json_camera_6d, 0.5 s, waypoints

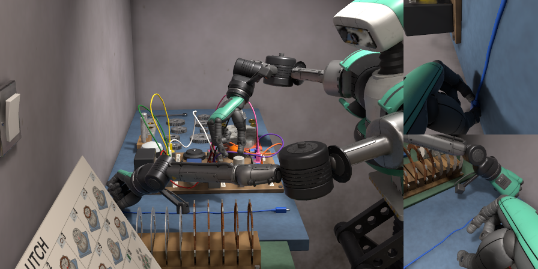R 75 40 1433, 20 98 -4, -87 16 -47, 16, tips 14 25 124, 15 69 125, 6 44 74, -10 40 66, -21 39 59. L -225 184 1415, -76 62 20, 0 30 -95, 0, tips 15 -37 122, 16 -60 124, 6 -44 68, -10 -40 61, -21 -39 55. Base. Camera 591, -2 -96 -29
{"right": {"position": [0.075, 0.040, 1.433], "rotation": [0.453, -0.130, -0.882, -0.868, 0.160, -0.470], "gripper": 0.016, "thumb": [0.014, 0.025, 0.124], "index": [0.015, 0.069, 0.125], "middle": [0.006, 0.044, 0.074], "ring": [-0.010, 0.040, 0.066], "little": [-0.021, 0.039, 0.059]}, "left": {"position": [-0.225, 0.184, 1.415], "rotation": [0.653, 0.723, 0.224, -0.005, 0.300, -0.954], "gripper": 0.000, "thumb": [0.015, -0.037, 0.122], "index": [0.016, -0.060, 0.124], "middle": [0.006, -0.044, 0.068], "ring": [-0.010, -0.040, 0.061], "little": [-0.021, -0.039, 0.055]}, "base": [0.000, 0.000, 0.000]}

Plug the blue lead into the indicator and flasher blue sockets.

{"right": {"position": [0.074, 0.040, 1.433], "rotation": [0.453, -0.130, -0.882, -0.868, 0.161, -0.470], "gripper": 0.017, "thumb": [0.015, 0.024, 0.124], "index": [0.015, 0.070, 0.125], "middle": [0.006, 0.044, 0.075], "ring": [-0.010, 0.040, 0.065], "little": [-0.021, 0.039, 0.059]}, "left": {"position": [-0.225, 0.184, 1.414], "rotation": [0.658, 0.720, 0.219, -0.004, 0.294, -0.956], "gripper": 0.000, "thumb": [0.016, -0.044, 0.120], "index": [0.017, -0.050, 0.121], "middle": [0.006, -0.045, 0.064], "ring": [-0.010, -0.041, 0.058], "little": [-0.022, -0.041, 0.052]}, "base": [0.000, 0.000, 0.000]}
